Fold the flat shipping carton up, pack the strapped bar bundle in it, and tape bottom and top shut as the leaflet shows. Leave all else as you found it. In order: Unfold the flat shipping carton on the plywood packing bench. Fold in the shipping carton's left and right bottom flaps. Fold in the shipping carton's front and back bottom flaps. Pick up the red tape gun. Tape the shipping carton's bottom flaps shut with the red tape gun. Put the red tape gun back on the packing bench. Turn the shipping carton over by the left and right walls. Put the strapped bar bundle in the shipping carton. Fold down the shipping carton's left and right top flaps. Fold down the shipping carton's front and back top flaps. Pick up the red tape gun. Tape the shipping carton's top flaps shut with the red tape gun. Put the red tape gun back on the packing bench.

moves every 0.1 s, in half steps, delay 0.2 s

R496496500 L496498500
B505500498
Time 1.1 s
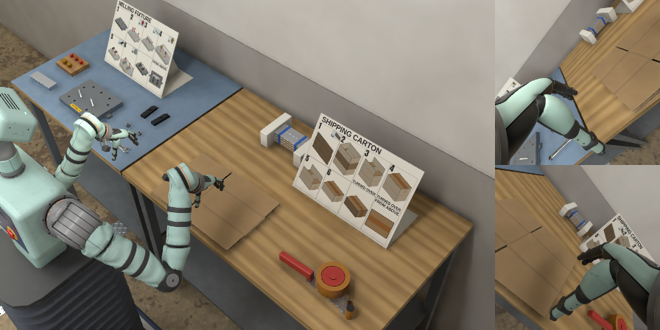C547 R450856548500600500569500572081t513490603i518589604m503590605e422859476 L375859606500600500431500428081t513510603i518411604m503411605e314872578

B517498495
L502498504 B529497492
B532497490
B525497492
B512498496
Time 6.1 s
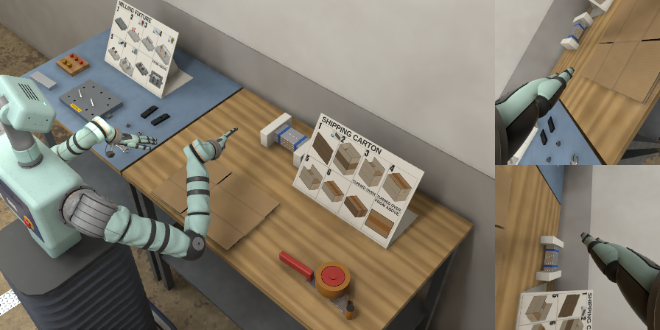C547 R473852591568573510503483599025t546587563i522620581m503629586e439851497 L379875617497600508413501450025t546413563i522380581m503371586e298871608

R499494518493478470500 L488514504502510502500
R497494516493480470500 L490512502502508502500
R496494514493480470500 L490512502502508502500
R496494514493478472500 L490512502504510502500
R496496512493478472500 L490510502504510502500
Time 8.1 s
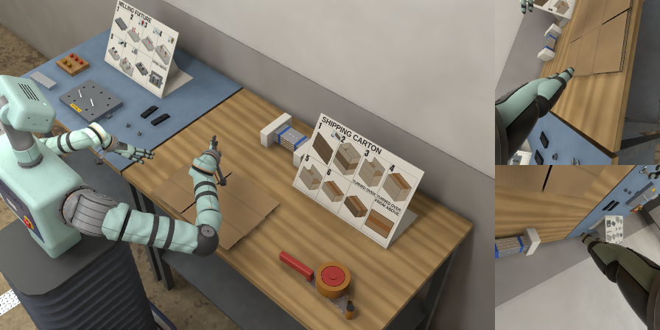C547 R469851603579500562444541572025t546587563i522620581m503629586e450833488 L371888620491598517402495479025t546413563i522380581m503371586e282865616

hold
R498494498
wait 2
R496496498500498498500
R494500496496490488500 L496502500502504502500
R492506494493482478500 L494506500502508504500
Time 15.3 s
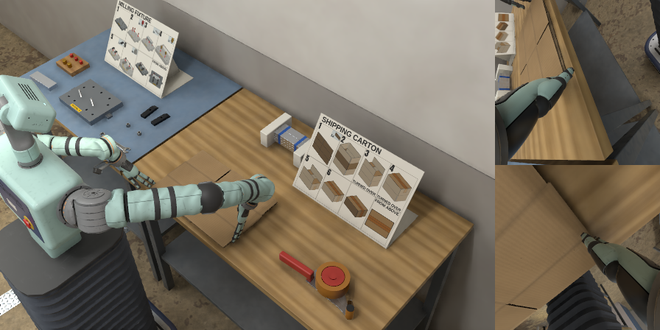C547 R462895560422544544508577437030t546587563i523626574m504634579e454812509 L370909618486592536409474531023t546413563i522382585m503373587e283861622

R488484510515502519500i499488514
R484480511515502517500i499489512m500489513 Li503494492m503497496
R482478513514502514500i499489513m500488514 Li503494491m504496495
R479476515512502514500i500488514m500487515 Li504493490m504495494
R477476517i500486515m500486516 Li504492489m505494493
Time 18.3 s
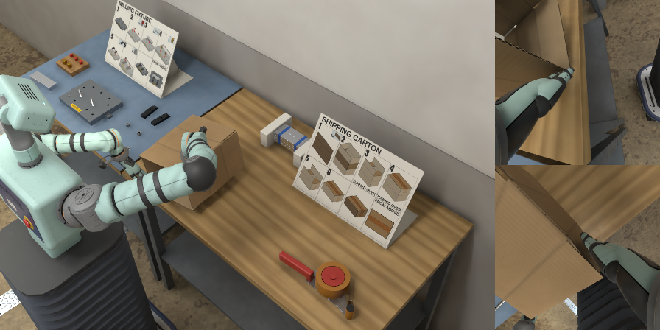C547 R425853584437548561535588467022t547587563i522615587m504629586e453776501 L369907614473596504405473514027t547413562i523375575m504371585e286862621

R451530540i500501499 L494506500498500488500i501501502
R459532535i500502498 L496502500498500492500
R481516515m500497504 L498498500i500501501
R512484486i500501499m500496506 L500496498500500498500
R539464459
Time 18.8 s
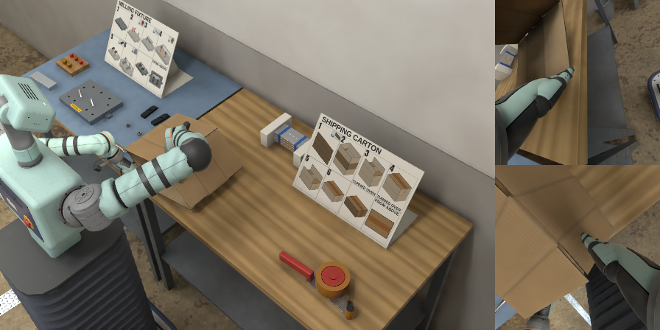C547 R411861598436548560535588467026t546587563i522620582m504632581e449779520 L368910615486599502402485515025t547413562i523378580m503372586e279863617

R556460442m499496505 Li499499498
R564464434 Li499499498
R568474432m499497503
R568490432m500500499 L494494504i500499499
R570504432m500502498 L486490512
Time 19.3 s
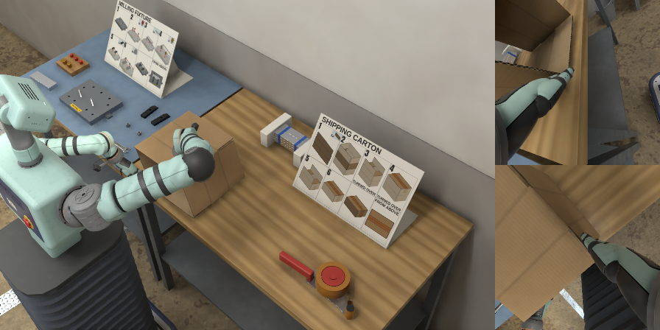C547 R421854587437547561534588468025t546587563i522621581m503628587e453776505 L368910615486599502402486515024t547413562i522380582m504371586e279863617

R562508434 L478482509
R542502441e498502446 L472476499
R528496447e493494456 L468472491
R526494451m500500499 L468470489
R512490440 L463462483
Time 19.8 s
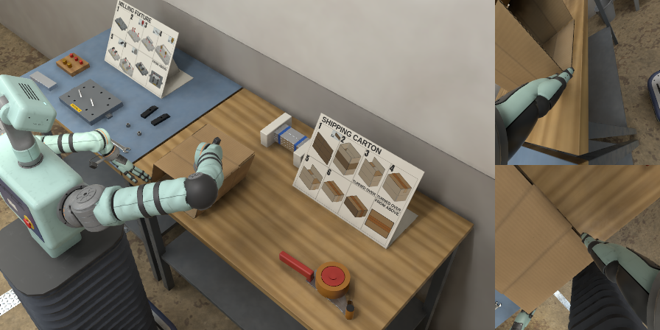C547 R438854570436547561534588468025t546587563i522621581m503629586e454778485 L364907616486599502402486515025t547413562i522379581m504371586e274861619

R489482420m501500500 L453446470e458478499
R480482427 L457450469
R485488463 L479474481
hold
L500500502
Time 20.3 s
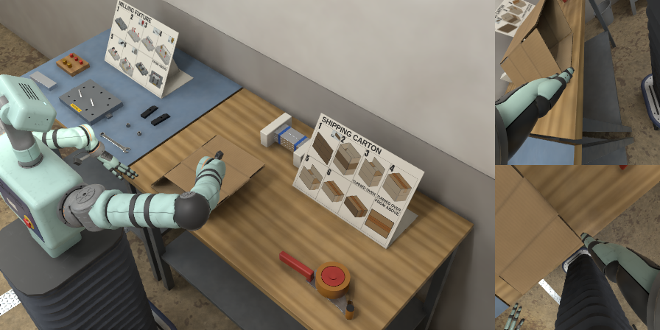C547 R439852552437547562534588468026t546587563i522621581m504629585e449776467 L354896611487599502402487515025t547413562i522379581m504371586e264856619

hold
hold
L498496498
R496496496 L496494498
hold
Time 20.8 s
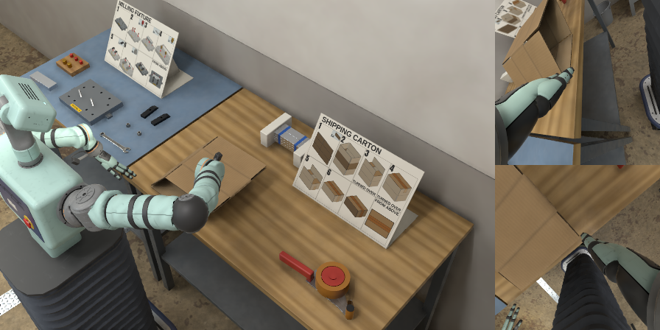C547 R439852552436547561534588467025t546587563i522621581m504629586e449776467 L353895610486599502402486515025t547413562i522379581m504371586e264855619

hold
hold
Li500501501
L498496498t509507504i499504505m500502502
Lt519528517i498511512m500509508
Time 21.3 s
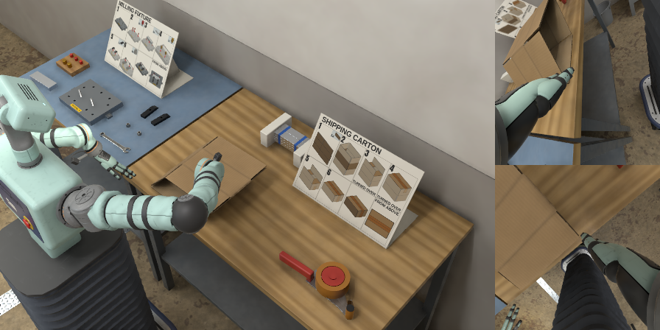C547 R439852552436547561534588468025t546587563i522621581m504629586e449776467 L353895610486599502402486515025t547413562i522379581m504371586e264855619

Lt513553532i496524519m500521515
Lt485573538i497526518m500532516
Lt452576528i498519512m500530512
Lt455550514i499512506
Lt468526502m500509502
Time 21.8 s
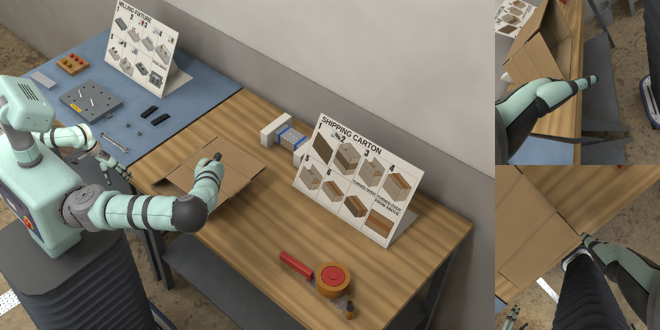C547 R439851551436547561534588468025t546587563i522621581m504629586e449776467 L353895610486599502402486515048t562456591i519399598m504390600e264855619

Lt487513497
Lt493507498
Rt509494504i499496505m500498502
Rt519473517i498487512m499491508
Rt513447532i497479517m499477515
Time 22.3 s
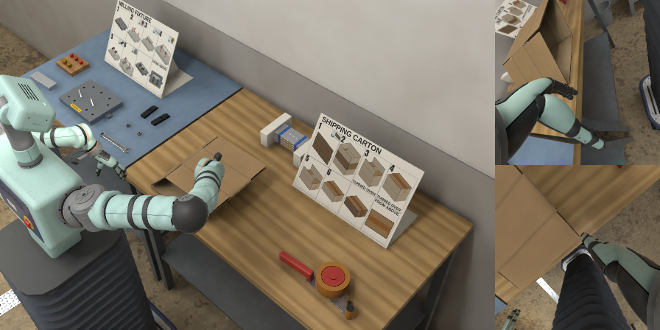C547 R439851552436547561534588468025t546587563i522621581m504629586e449776467 L353895610486599502402486515081t515508604i518411604m504410605e264855619

Rt485427538i496474518m499468516
Rt452424527m500473511
Rt456448513i498487506m500483505
Rt468471501m500491502
Rt486488497
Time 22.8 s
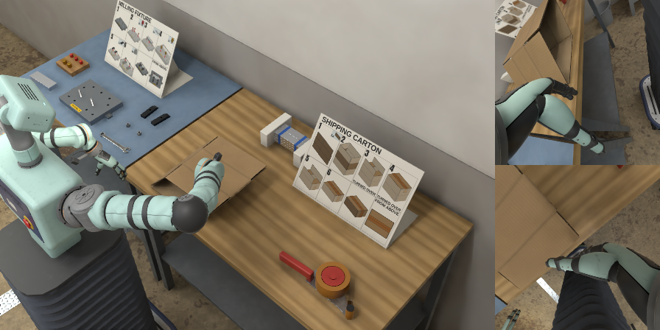C547 R439851552436547561534588468065t546519603i518596601m503599603e449776467 L353895610486599502402486515081t513510603i518411604m504410605e264855619

R496498498498502500500t493501500i500498501m500495501 L500500498502502500500t500498501i500503501m500503500
R492508498490510504500t497509500i500494500m500491500 L508506496508506500500t500492501i500508501m500509500
R484518499480520509500t499512501i500490500m500488500 L516514495514512500500t500489501i500512501m500512500
R470526501478526511500t500510500i500490500m500489500 L520518493518514503500t500488501i500512500m500512500
R458528503480528511500t499508499i500490500m500488500 L520516491518514503500t500488500i500510500m500512500
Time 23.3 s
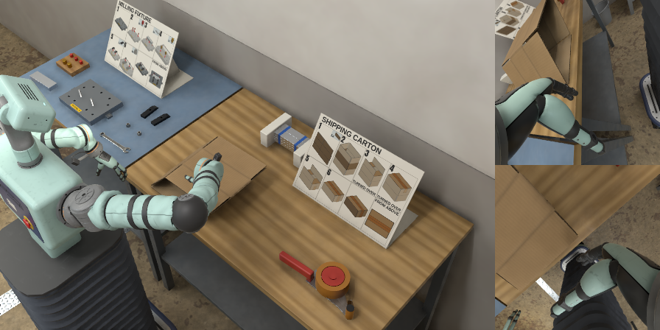C547 R438852551438548562532587464079t513495605i517585606m503587606e449776468 L354896610486599505402486517081t513508604i518414605m504413605e265856619

R446530504482528513500t499509500i500489500m500488500 L520514489518516501500t500489500i500511500m500512500
R440534504483530515500t500510500i500489500m500488500 L520512489518516501500t500489500i500511500m500512500
R436536504487532516500t500511500i500490500m500488500 L520512489518514501500t500489500i500511500m499512500
R436536502491532516500t500509500i500495500m500495500 L518510489518514501500t500498500i500501500m500501500
R440534502493532516500t500502500i500495500m500494500e509516536 L518508489518514499500t500488498i500508499m500504499
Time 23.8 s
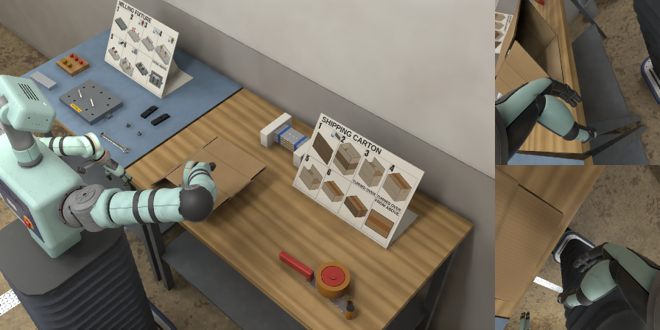C547 R427862553448553567508581442046t512510605i517567606m503569606e452777477 L360901608487596523406480528046t513491605i518432606m504432605e273861618

R444534502495532518500t500500499i500498500m500499500 L520508489518514499500t500499500i500503500m500503500
R448534500497532518500t501505499i500494499m500496499 L518508489518514499500t500496500
R452532498499532518500t500502500i501499500m500499500 L518506489518514499500t500493499i500505499m500503500
R458530499501532520500t500504499i500496499m500498499 L518506487518516501500t501481495i499512497m500506498
R466528497503532520500t499500500i500502500m500500501 L518504489518516501500t499500500i500499500m500501500
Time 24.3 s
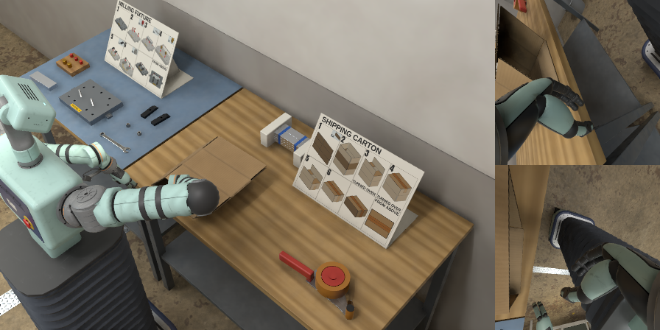C547 R412872555463550578477576440031t513517604i517560606m503561605e455783486 L366904606491591541410475536030t513482604i518440605m504439605e279864616

R474526495505530520500i500501500m500501500 L518504489518514499500t500505501m500499500
R480524493505530522500m500501500 L516502489518514497500m500497501
R488522494507530522500t500499500 L516500489518514497500
R494520494507530522500 L516502489518514499500
R500518492509528522500 L516502489518514499500t500501500
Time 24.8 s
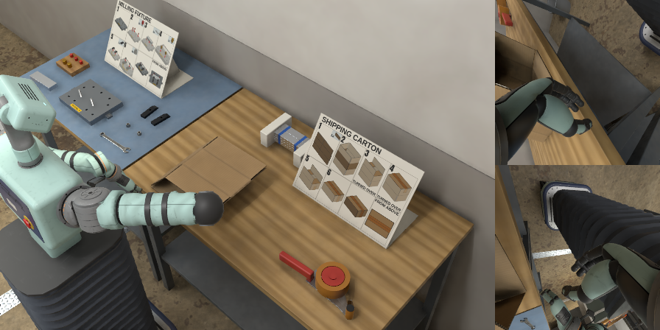C547 R404880555478541588446570454028t512519604i518559605m503560605e457796484 L372905603499582557416469544025t513479604i518441605m504441605e285867614

R508516492509528522500 L516498491518516499500
R512514492509528524500 L514498492518516499500
R514512492509526524500m500499500 L512500492518514497500
R518510493511524524500 L512498490516514497500
R522510493511524524500 L514496490516514497500
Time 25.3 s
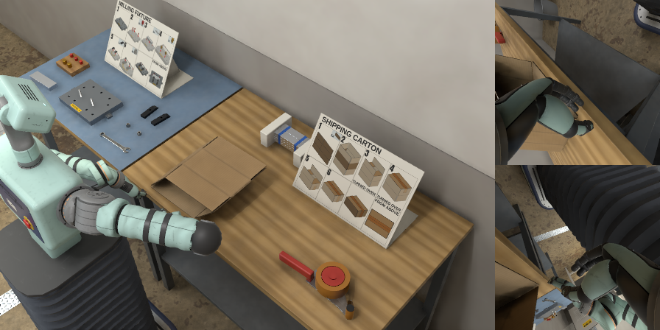C547 R405885553495531595422558477029t512519604i518559605m503560605e454808472 L377906601509571570422461549028t513481604i518440605m504440605e290868614

R526508493511524526500 L514496492518514497500
R528504491511524526500 L512496492518516497500
R528502491511524526500 L510494492518516497500
R530504493511522526500 L510494492518514497500
R532502493511522526500 L510494492516514497500
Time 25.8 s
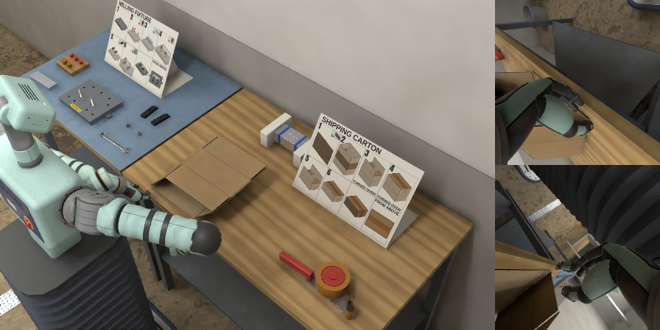C547 R413888551511522597407538502028t512519604i518559605m503559605e454810472 L382905599522557579427455552028t513481604i518440605m504440605e294868614

R532500493511522528500 L510494494516514495500
R532500493511520528500 L508494496516514495500
R532500495511520528500 L508492494518514497500
R530498497511520528500 L508492494518516497500
R530498495511520528500 L506492496516516495500
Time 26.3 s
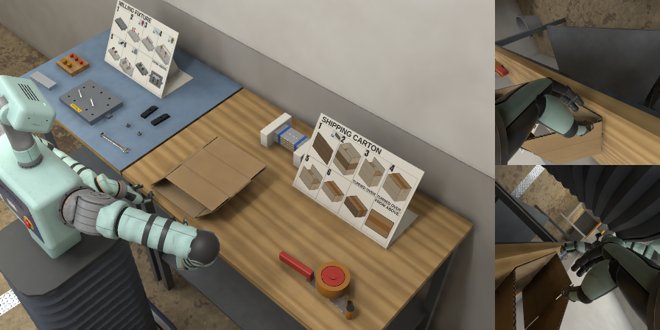C547 R423889549526517595403510524028t512519604i518559605m503559605e453815469 L385904598535543584433449554028t513481604i518440605m504440605e297867616

R528496495511518528500 L504492496516514495500
R528496497511518530500 L504492496518514495500
R526496499511518530500 L504490498518514495500
R524496499511518530500 L504490498516514495500
R522494499511518530500 L502490498516516495500
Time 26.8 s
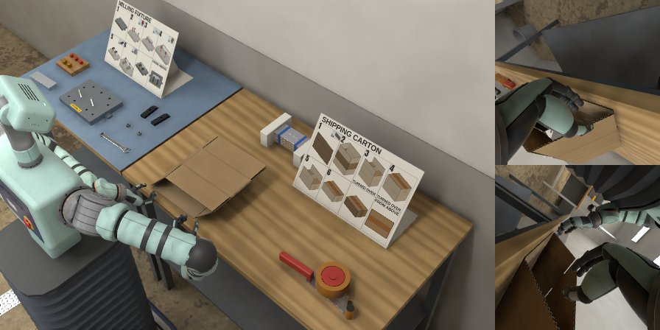C547 R432889548537516591411480540028t512519604i518559605m503559605e451820466 L388902596548526584438443554028t513481604i518440605m504440605e299865618

R520494501511516530500 L502490498516516495500
R516496501511516532500 L502490498516514495500
R512496502511514532500 L500490500518514495500
R508494504511514532500 L498490502518516495500
R506494504509514530500 L498490502516514495500e507482520
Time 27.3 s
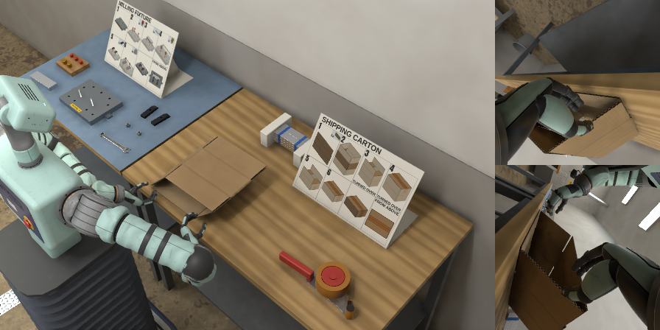C547 R439889548546520587429450549028t512519604i518559605m503559605e448826464 L390899596561510579443437553028t513481604i518440605m504440605e300862622

R502496502505508518500 L498494500508508496500
L498496500
hold
hold
R510496514 L509496516
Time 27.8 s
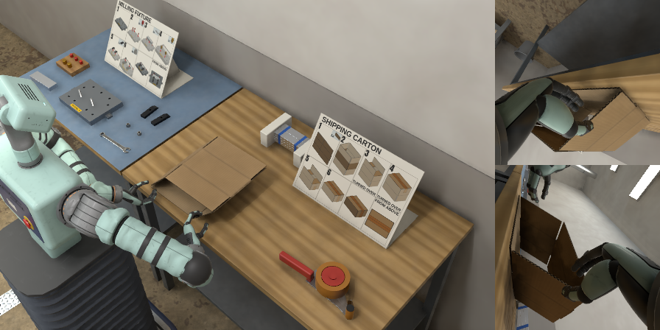C547 R441889549549524584445434551028t512519604i518559605m503559605e446830463 L391898596568500573445434551028t513481604i518440605m504440605e302859625

R523496531t500502500i500497500m500498500 L523496533t500498500i500503500m500503500
R529496539i500498500m500499500 L531496539t500496500m500501500
R531496539t501509498i500494498m500497499 L533498539t501489498i500507498m500503499
R525496531t500503500i500496500m500496500 L527496531t500497500i500504500m500504500
R517496519t500503500i500496500m500496500 L515496519t500497500i500504500m500504500
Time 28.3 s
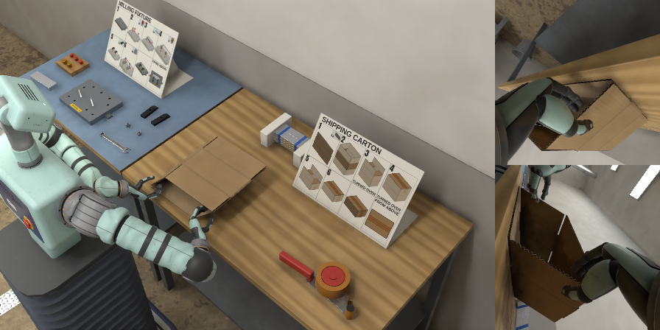C547 R447889555548524584445434551025t512520604i518557605m503558605e447831467 L396897603568500573445434551024t513478604i518443605m504442605e304857628

R508496508t500500501m500496501 L506496508m500504501
R500496502t500502501 Lt500497500m500501500
Lt501487496i500508497m500504498
Rt500506499i500495499m500498499 Lt499498500i500503500m500504500
Rt501515495i500489497m500494498 Lt499499501i500501501
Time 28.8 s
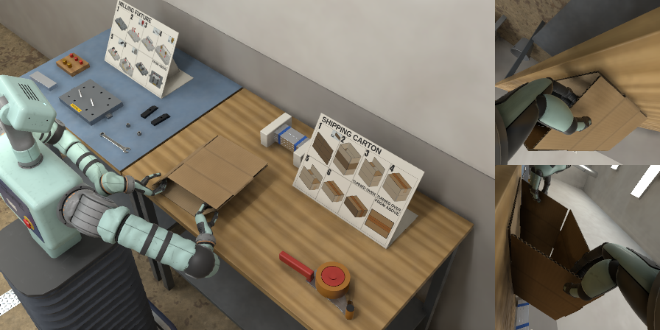C547 R450889559549524584445434551016t513525604i518553605m504553605e448831470 L400897606568500573445434551014t513473604i518447605m504446605e307854629

Rt502523490i499484494m500491496 Lt499502502i500495501m500503501
Rt503521490i499486494m500491496 Lt500499501m500505500
Rt502516493i499488495m500494498 Lt500496500m500505500
Ri500487494 Lt500496500m500505500
Rt502516493 Lt500496500i500499500m500500499
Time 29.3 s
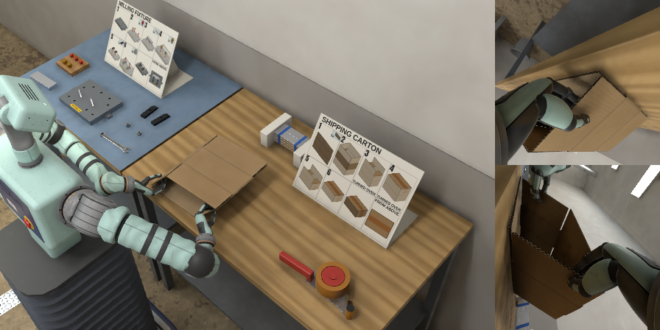C547 R450889559549524584445434551000t513535601i517546603m503547603e448831470 L400897606568500573445434551007t513469604i518447605m504452605e307854629

Rt502517492i499486494m501494498 Lt500498499m500502499
Rt502519492 Lt501489495i500506498m500505497
Lt502481491i499513496m500509496
Lt503477488i499515494m501511495
Rt501520490 Li499511496m501512494
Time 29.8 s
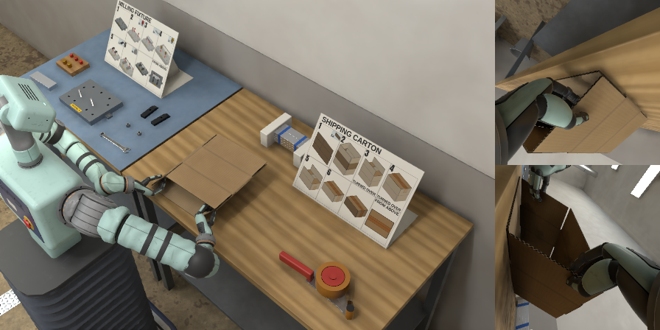C547 R450888559549524584445434551000t514534603i522544603m504545604e448831470 L400897606568500573445434551001t513465603i518449604m503453605e307854629

Li500509496
Lt502480490
hold
Rt502520490i494487493
hold
R498494500 L498494500
R496474500496502498500 L498476500496500498500
R496452500488502498500e516448489 L498456498490500498500e499478520
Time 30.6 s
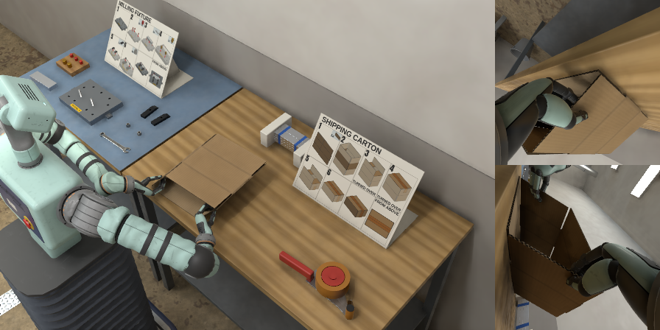C547 R450889559549524584445434551000t514534603i518545604m504546604e448831470 L400897606568500573445434551000t513464603i518453603m504454605e307854629

R498432502478500501500e521416483 L498436498478500499500
R500420506470498505500e517400479 L498426496470500503500
R498420508466496503500 L498426494466498503500
R498426508466496501500 L498430494464496501500
R500432508466494501500 L500434494464494501500
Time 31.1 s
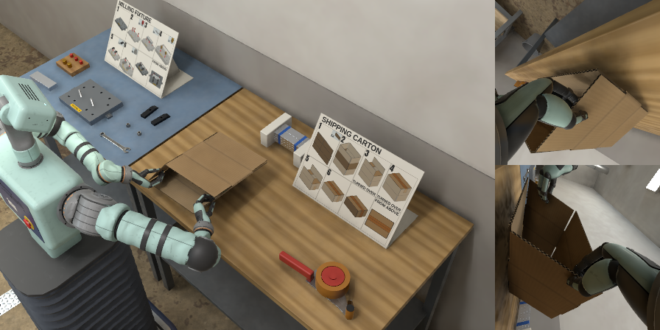C547 R451876560549538579446442561000t513534602i516545604m504546604e452814465 L400885606568512572446442561000t513464603i518453603m504453605e306848635

R500436508466492501500 L502440496466494499500
R500440510466492499500 L502444496466492497500
R502444510464492499500 L502446494466490499500
R502448510464490501500 L504448494466490499500
R500452512466488501500 L504450496466490499500
